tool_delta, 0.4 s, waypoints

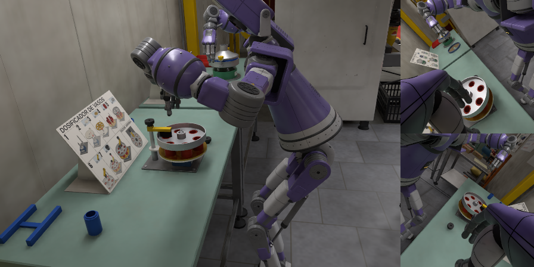R 31 381 1636, 0 100 0, -23 0 -97, 36, tips 15 21 124, 24 72 125, 6 72 125, -10 40 66. L -119 380 995, -1 100 0, -23 -1 -97, 45, tips 15 -17 124, 23 -77 125, 6 -77 125, -10 -40 66. Base. Camera 713, -3 43 90, 100 8 0

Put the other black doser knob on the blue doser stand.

R477623548487503458501t500500500r500500500 L500500500500500500501t500500500i500500500r500500500 B500500500
